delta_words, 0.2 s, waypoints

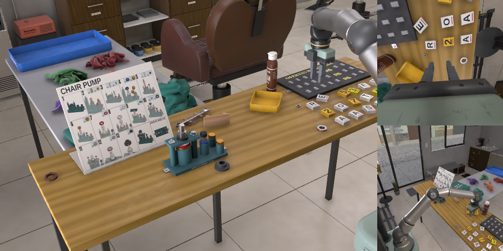R 436 709 1511, 0 100 0, 47 0 -88, 31. Base. Camera 861, -3 51 86, 100 6 0

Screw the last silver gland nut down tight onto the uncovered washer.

R left 6 down 13 away 7 ccw 14 B500499500
